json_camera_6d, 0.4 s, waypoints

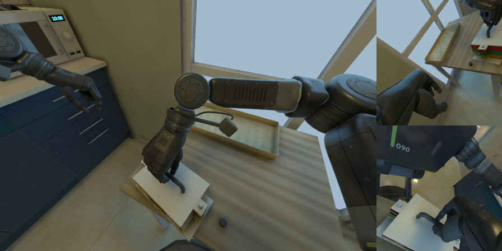R -51 131 351, -2 72 70, -64 53 -56, 2, tips 15 34 124, 16 57 126, 7 45 63, -10 42 56, -22 41 51. L -334 -61 463, -1 72 69, -91 28 -31, 11, tips 15 -28 125, 15 -65 126, 6 -44 74, -10 -40 66, -21 -39 60. Base. Head -3 35. Camera 1273, 1 -72 -70
{"right": {"position": [-0.051, 0.131, 0.351], "rotation": [0.772, 0.453, -0.446, -0.635, 0.532, -0.559], "gripper": 0.002, "thumb": [0.015, 0.034, 0.124], "index": [0.016, 0.057, 0.126], "middle": [0.007, 0.045, 0.063], "ring": [-0.010, 0.042, 0.056], "little": [-0.022, 0.041, 0.051]}, "left": {"position": [-0.334, -0.061, 0.463], "rotation": [0.418, 0.632, -0.653, -0.909, 0.284, -0.307], "gripper": 0.011, "thumb": [0.015, -0.028, 0.125], "index": [0.015, -0.065, 0.126], "middle": [0.006, -0.044, 0.074], "ring": [-0.010, -0.040, 0.066], "little": [-0.021, -0.039, 0.060]}, "base": [0.000, 0.000, 0.000], "head": [-0.060, 0.614]}

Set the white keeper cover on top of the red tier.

{"right": {"position": [-0.051, 0.131, 0.351], "rotation": [0.773, 0.453, -0.445, -0.635, 0.533, -0.560], "gripper": 0.016, "thumb": [0.015, 0.023, 0.124], "index": [0.015, 0.069, 0.126], "middle": [0.007, 0.043, 0.067], "ring": [-0.009, 0.039, 0.059], "little": [-0.021, 0.039, 0.054]}, "left": {"position": [-0.334, -0.061, 0.463], "rotation": [0.418, 0.633, -0.652, -0.909, 0.283, -0.308], "gripper": 0.012, "thumb": [0.015, -0.029, 0.124], "index": [0.015, -0.066, 0.126], "middle": [0.006, -0.044, 0.074], "ring": [-0.010, -0.041, 0.066], "little": [-0.021, -0.039, 0.060]}, "base": [0.000, 0.000, 0.000], "head": [-0.058, 0.612]}
